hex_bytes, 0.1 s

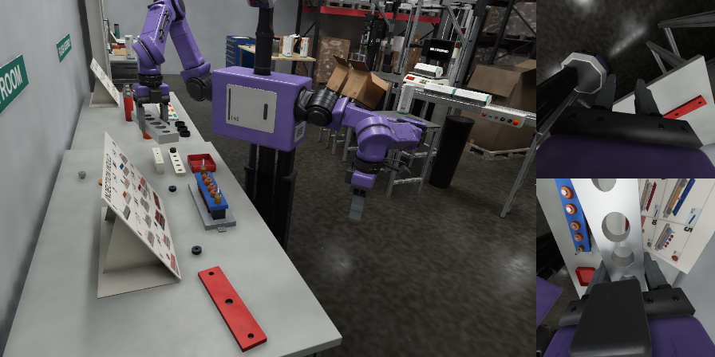R -325 345 1025, 0 100 0, -81 0 -58, 58. L 270 456 778, 0 100 1, -42 0 -91, 35. Base. Camera 635, 3 44 90, 100 -8 0

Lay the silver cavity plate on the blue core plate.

8008008008008008007D2800800800800800800A09801800772
